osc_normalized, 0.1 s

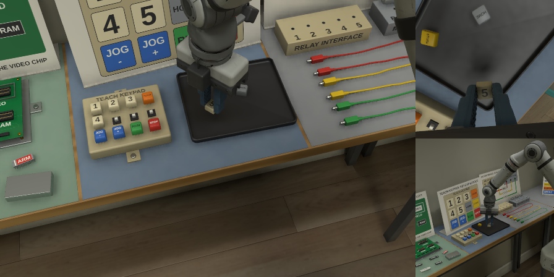R 578 115 60, 0 0 -100, -83 -55 0, 19. Camera 89 281 685, 55 -17 -82, -33 -94 -2

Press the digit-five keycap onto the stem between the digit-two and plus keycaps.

[0.042, 0.156, 0.016, -0.001, -0.001, 0.209, 1.00]
